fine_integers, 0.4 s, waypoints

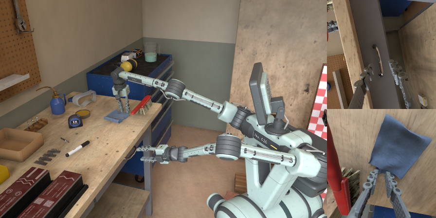R 500 -718 179, -15 -15 -98, 71 -70 -1, 22. L 523 -411 64, 50 -80 -33, -24 24 -94, 45. Camera 979 731 926, -40 -80 -44, -89 45 0
49963,-71850,17900,28125,11834,-3072,2158,52265,-41100,6387,-7411,22413,-16218,4519

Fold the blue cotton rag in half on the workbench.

50187,-72207,19765,27365,12310,-3931,2158,52253,-41101,6390,-7410,22413,-16219,4519
